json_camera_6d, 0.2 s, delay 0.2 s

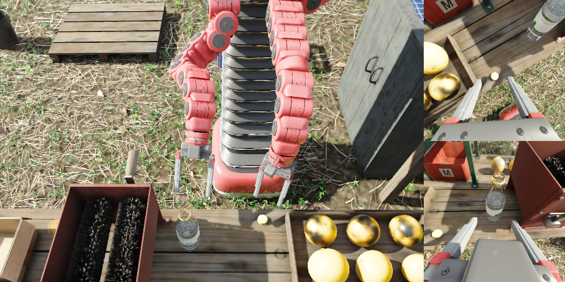R -56 142 956, -9 99 12, -99 -11 10, 80. L 164 162 959, -13 81 57, -90 -34 28, 60. Camera 1008, -2 -60 -80
{"right": {"position": [-0.056, 0.142, 0.956], "rotation": [-0.114, 0.114, -0.987, -0.989, -0.106, 0.102], "gripper": 0.080}, "left": {"position": [0.164, 0.162, 0.959], "rotation": [-0.417, 0.474, -0.776, -0.900, -0.338, 0.277], "gripper": 0.060}}

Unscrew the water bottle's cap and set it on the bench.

{"right": {"position": [-0.056, 0.134, 0.956], "rotation": [-0.116, 0.119, -0.986, -0.989, -0.103, 0.104], "gripper": 0.080}, "left": {"position": [0.163, 0.158, 0.952], "rotation": [-0.418, 0.476, -0.774, -0.899, -0.338, 0.278], "gripper": 0.060}}
